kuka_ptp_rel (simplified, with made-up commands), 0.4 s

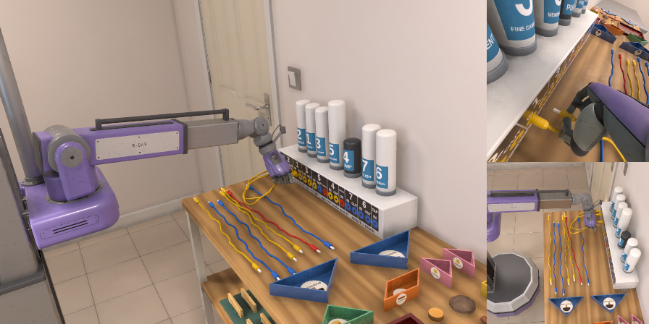R joints -7 80 173 -25 -71 111, 758 20 32, 28 26 -93, -2 -96 -27, 0, tips 18 37 105, 19 57 103, 7 33 70, -8 29 64, -17 31 56. Torso joints 707. Base. Camera -2 -1341 767, 37 85 -38, 89 -44 -11

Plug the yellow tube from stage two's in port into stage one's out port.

PTP_REL {A1 0.07, A2 0.26, A3 18.5, A4 -0.31, A5 -1.43, A6 2.40}
